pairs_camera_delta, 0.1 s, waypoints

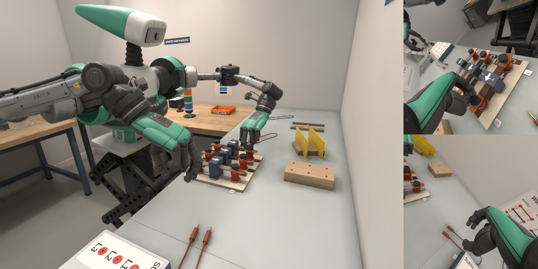R -51 79 438, 5 93 36, 99 0 -16, 32, tips 15 23 124, 24 71 125, 7 71 126, -10 40 66, -22 39 59. L 183 44 821, 6 94 35, 79 -25 55, 0, tips 3 -51 116, 23 -57 124, 6 -57 124, -10 -43 56, -22 -42 51. Base. Camera 1216, -6 -93 -36

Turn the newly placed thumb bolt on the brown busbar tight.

R: position x=+1 y=+0 z=+1 rotation rx=+0.0 ry=+0.4 rz=+0.3 grip=+1 thumb thumb_x=+0 thumb_y=-1 thumb_z=+0 index index_x=+0 index_y=+0 index_z=+0 middle middle_x=+0 middle_y=+0 middle_z=+0 ring ring_x=+0 ring_y=+0 ring_z=+0 little little_x=+1 little_y=+0 little_z=+0 | L: position x=+5 y=+1 z=+6 rotation rx=+0.6 ry=-0.1 rz=-0.2 grip=+1 thumb thumb_x=+13 thumb_y=-4 thumb_z=+0 index index_x=-1 index_y=+9 index_z=-3 middle middle_x=-1 middle_y=+8 middle_z=-4 ring ring_x=+0 ring_y=+0 ring_z=+0 little little_x=+0 little_y=+0 little_z=+0 | base forward=+0 left=+0 turn_left=+0.0
